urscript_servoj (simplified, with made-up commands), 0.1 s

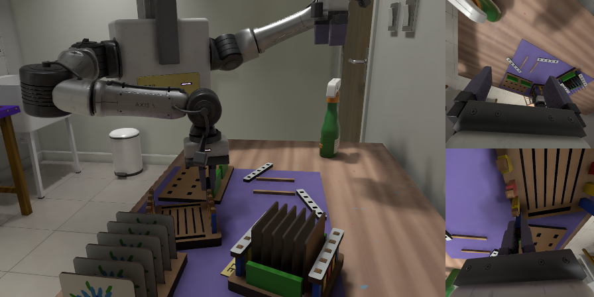R joints 86 22 -96 92 86 -82 87, 535 -53 86, 0 0 -100, -29 -96 0, 9. L joints 131 60 -107 105 114 -103 -63, 450 340 378, 0 0 -100, 95 -31 0, 94. Torso joints 366. Base. Camera 1218 -311 413, -87 38 -32, 41 91 -3
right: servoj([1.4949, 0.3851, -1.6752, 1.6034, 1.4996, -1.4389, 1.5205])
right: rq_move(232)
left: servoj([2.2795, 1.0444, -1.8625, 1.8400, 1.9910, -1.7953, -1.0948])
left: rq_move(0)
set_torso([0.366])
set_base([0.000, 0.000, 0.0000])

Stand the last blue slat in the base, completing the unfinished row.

right: servoj([1.4871, 0.3828, -1.6783, 1.5969, 1.4967, -1.4358, 1.5166])
right: rq_move(255)
set_base([0.000, 0.000, -0.0001])
